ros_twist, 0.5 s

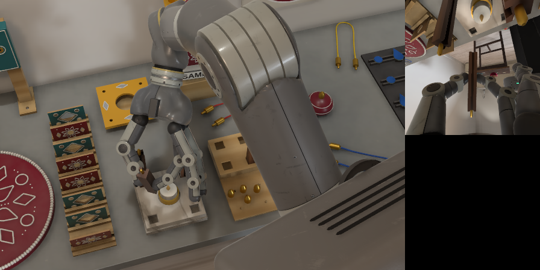R 447 139 998, -54 51 -67, -70 -71 2, 12, tips 0 -19 175, 30 95 176, 0 16 177, -30 94 176. Base. Camera -81 334 1931, 50 -29 -82, -49 -87 1

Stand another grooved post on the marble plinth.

twist: {linear: {x: -0.010, y: -0.008, z: -0.048}, angular: {x: 0.40, y: 0.17, z: -1.44}}
gripper: {position: 0.000}
thumb: {thumb_x: 0.000, thumb_y: 0.000, thumb_z: 0.000}
index: {index_x: 0.000, index_y: 0.000, index_z: 0.000}
middle: {middle_x: 0.000, middle_y: 0.000, middle_z: 0.000}
ring: {ring_x: 0.000, ring_y: 0.000, ring_z: 0.000}
cmd_vel: {linear: {x: 0.000, y: 0.000}, angular: {z: 0.000}}
